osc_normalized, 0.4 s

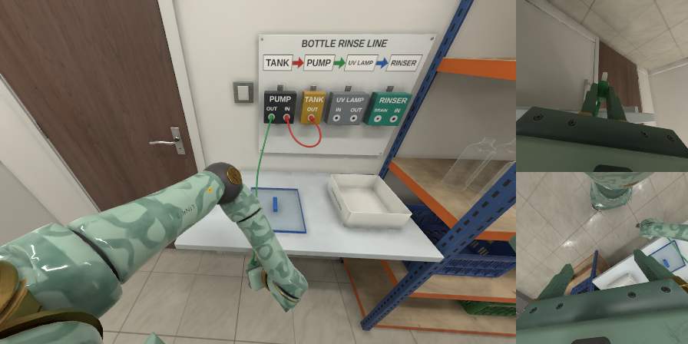R 309 -161 1274, 0 0 -100, 0 100 0, 110. L 413 204 784, 31 63 -71, -82 56 15, 17. Base. Head 29 34. Camera 144 42 1390, 72 39 -57, 48 -88 0

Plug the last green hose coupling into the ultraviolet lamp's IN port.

[0.000, 0.000, 0.000, 0.000, 0.000, 0.000, -1.00, -0.002, -0.003, 0.073, 0.000, 0.000, 0.000, 1.00, 0.000, 0.000, 0.000, 0.000, 0.000]
